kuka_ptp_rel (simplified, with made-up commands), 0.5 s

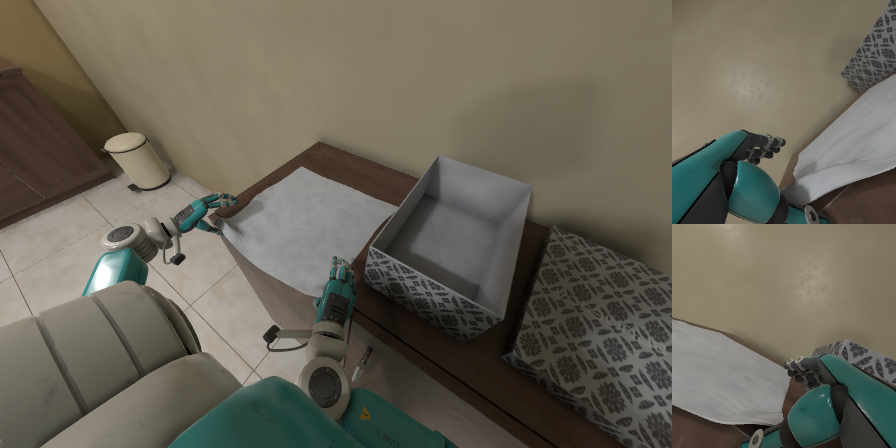R joints 31 0 -92 104 -52 -73 103, 249 167 23, 50 57 -65, 80 0 60, 63, tips 10 -7 81, 14 70 82, 3 70 83, -8 70 80, -18 68 68. L joints -18 36 56 71 127 -68 -81, 244 427 27, 72 -26 -65, -67 0 -74, 63, tips 10 8 81, 14 -68 83, 2 -70 83, -8 -70 80, -19 -68 68. Torso joints 292. Head 36 49. Camera 111 48 379, 54 38 -75, 58 -81 0

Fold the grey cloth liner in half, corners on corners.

R: PTP_REL {A1 1.35, A2 -0.05, A3 -0.92, A4 1.85, A5 1.26, A6 -2.11, A7 -0.69}
R: GRIP(51.0)
R: SET_thumb({thumb_x -0.6, thumb_y 10.3, thumb_z 0.9})
R: SET_index({index_x 0.0, index_y -9.5, index_z 0.6})
R: SET_middle({middle_x 0.0, middle_y -5.7, middle_z -0.1})
R: SET_ring({ring_x 0.0, ring_y -7.6, ring_z 0.1})
R: SET_little({little_x 0.3, little_y -7.8, little_z 4.0})
L: PTP_REL {A1 -1.34, A2 0.22, A3 1.02, A4 1.82, A5 0.20, A6 -0.07, A7 1.62}
L: GRIP(50.4)
L: SET_thumb({thumb_x 0.0, thumb_y -10.8, thumb_z 1.0})
L: SET_index({index_x -0.1, index_y 5.6, index_z 0.6})
L: SET_middle({middle_x 0.0, middle_y 7.5, middle_z 0.0})
L: SET_ring({ring_x 0.0, ring_y 6.9, ring_z 0.2})
L: SET_little({little_x 0.8, little_y 3.3, little_z 1.4})
